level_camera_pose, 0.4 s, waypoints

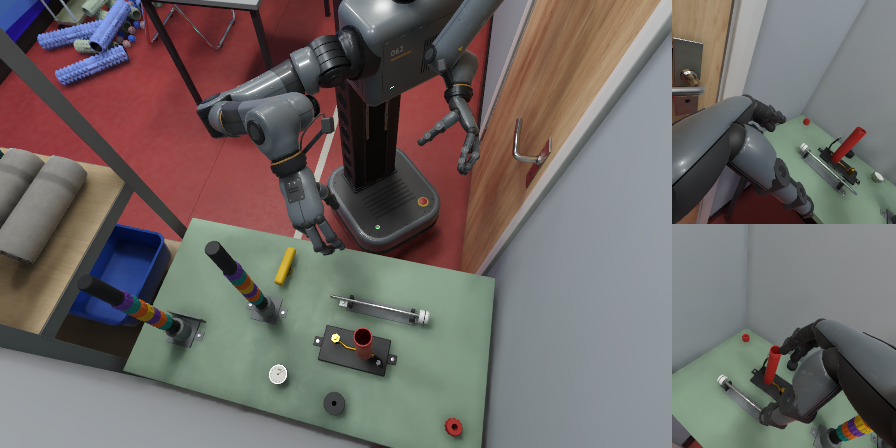R -58 688 348, 40 92 -3, 1 -4 -100, 75, tips 16 1 124, 28 92 125, 6 93 125, -13 40 66. L 190 787 576, -61 50 -62, -70 3 71, 96, tips 17 13 122, 29 -106 124, 6 -107 125, -18 -107 121. Base. Camera 1051, -7 89 45, 100 8 0
R486672337540592497501496400075t500500500i500500500m500500500r500500500 L548697394439550438430503571096t500500500i500500500m500500500r500500500 B500500500

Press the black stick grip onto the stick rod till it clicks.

done
